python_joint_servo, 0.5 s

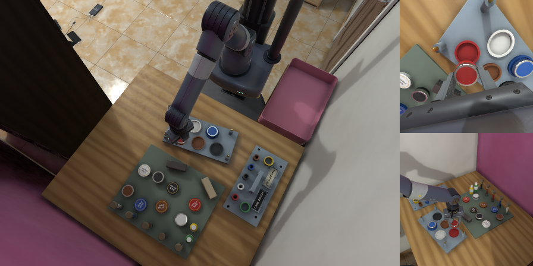R joints 6 41 83 0 55 -72, 537 -52 82, 0 1 -100, -91 42 0, 48. Torso joints 472. Base. Camera 824 168 1116, -31 -14 -94, -44 90 1
arm.servo_j([0.112, 0.723, 1.448, 0.009, 0.967, -1.253])
arm.gripper.move(0.048)
torso.move(0.472)
base.move(0.000, 0.000, 0.000)

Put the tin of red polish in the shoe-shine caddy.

arm.servo_j([0.157, 0.729, 1.535, 0.000, 0.870, -1.337])
arm.gripper.move(0.038)
